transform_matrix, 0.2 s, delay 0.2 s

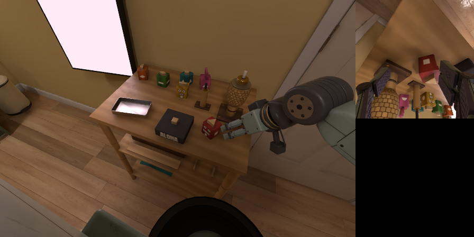R 581 -20 110, 33 31 -89, -68 73 0, 82. Base. Camera 227 32 505, 60 27 -75, 42 -91 0
matrix: -0.652 -0.681 0.335 0.581 -0.604 0.733 0.313 -0.020 -0.458 0.002 -0.889 0.110; gripper: 0.082
base: 0.000 0.000 0.000

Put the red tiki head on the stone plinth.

matrix: -0.843 -0.312 0.438 0.590 -0.278 0.950 0.142 0.019 -0.461 -0.002 -0.887 0.132
